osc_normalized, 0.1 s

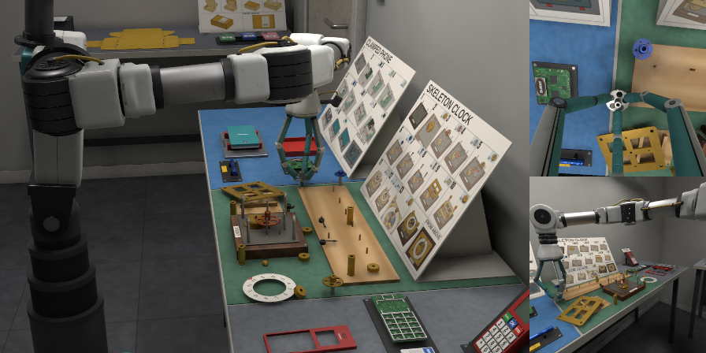R 566 125 37, 0 0 -100, -48 -88 0, 24, tips 0 -18 199, 16 9 200, -16 9 200. Camera 178 -1413 683, 17 91 -38, 98 -19 -1

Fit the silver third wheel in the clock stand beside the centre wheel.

[0.000, 0.000, 0.000, 0.000, 0.000, 0.000, 0.86, 0.000, 0.000, 0.000, 0.000, 0.000, 0.000, 0.000, 0.000, 0.000]
